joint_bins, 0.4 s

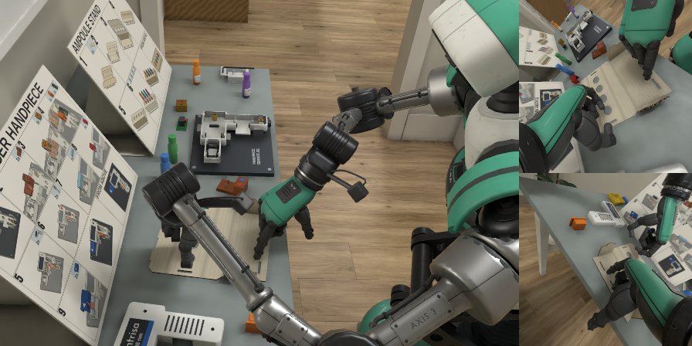R joints 76 15 -70 116 39 -87 43, 439 115 18, -4 -3 -100, 73 68 -5, 69, tips 15 -13 123, 15 100 125, 6 44 74, -10 40 66, -22 39 60. L joints 71 43 -35 91 80 -94 -44, 583 215 42, -4 18 -98, -24 96 18, 17, tips 17 -24 107, 17 -69 108, 6 -43 74, -10 -40 66, -21 -39 60. Torso joints 91. Base. Camera 346 774 723, 17 -76 -63, -96 -27 6

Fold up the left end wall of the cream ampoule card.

128 128 128 128 128 128 128 145 128 128 128 128 128 128 128 128 128 128 128 128 128 128 128 59 181 170 202 160 176 155 45 128 128 128 128 128 128 128 128 128 128 128 128 128 128 128 128 128 128 128
